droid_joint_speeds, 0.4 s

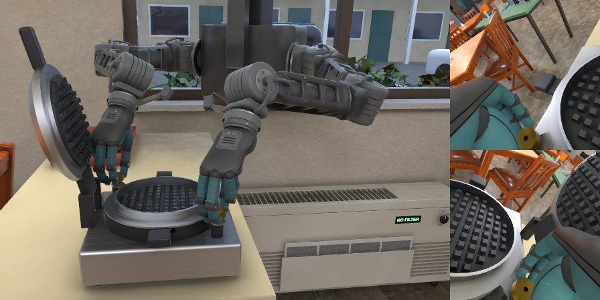R joints 92 11 -91 65 64 -64 50, 695 17 965, 0 -1 -100, 98 19 0, 30, tips 15 23 124, 24 68 125, 6 68 125, -10 43 55. L joints 77 36 -66 68 54 -70 33, 739 274 966, 0 1 -100, -100 -7 0, 28, tips 15 -25 124, 24 -68 125, 5 -68 124, -11 -43 56. Torso joints 280. Base. Camera 1284 560 1261, -85 -43 -29, -46 89 2

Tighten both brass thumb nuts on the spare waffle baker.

[-0.20, 0.03, 0.39, -0.38, 0.92, 0.20, -2.28, 0.69, 0.000, 0.002, 0.000, 0.000, 0.003, 0.000, 0.000, 0.003, 0.000, 0.000, -0.005, 0.019, 0.10, -0.41, -0.10, -0.33, -0.60, -0.76, 1.45, 0.71, 0.000, 0.000, 0.000, 0.000, 0.000, 0.000, 0.000, 0.000, 0.000, 0.000, 0.003, 0.006, 0.000, 0.000, 0.000, 0.000]
